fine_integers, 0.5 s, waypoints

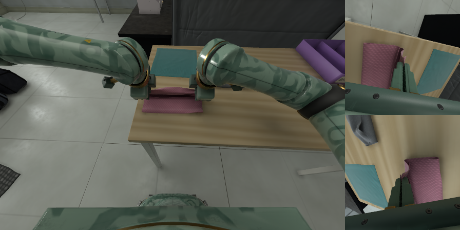R 544 -98 71, 48 0 -88, -87 4 -48, 2. L 551 96 71, 49 -1 -87, 87 -1 49, 3. Base. Head 0 57. Camera 220 0 401, 54 0 -84, 0 -100 0
54418,-9825,7140,-18994,19684,-4879,168,55077,9585,7077,19476,19165,4957,274,0,0,0,-20,9988

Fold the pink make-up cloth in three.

50242,-9813,3303,-17731,18482,-6512,0,50789,9588,3148,18269,17947,6553,511,-1,6,0,-49,9983
